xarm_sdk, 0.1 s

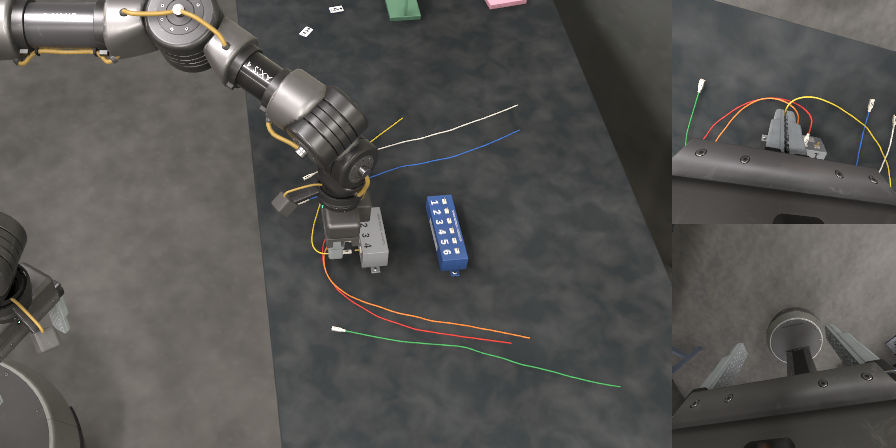R 457 7 181, 0 0 -100, 0 -100 0, 110. L 635 446 38, -2 -2 -100, -61 79 0, 3. Camera 1084 -360 1229, -31 55 -78, 86 51 2
right.set_servo_cartesian([457.0, 7.2, 181.0, 179.9, 0.0, 0.0])
right.set_gripper_position(850)
left.set_servo_cartesian([634.9, 446.2, 37.6, -179.9, -1.7, -142.5])
left.set_gripper_position(20)

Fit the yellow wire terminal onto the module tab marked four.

right.set_servo_cartesian([456.9, 7.2, 181.1, 179.9, 0.0, 0.0])
left.set_servo_cartesian([637.2, 448.2, 38.3, -179.9, -1.7, -140.5])
left.set_gripper_position(0)
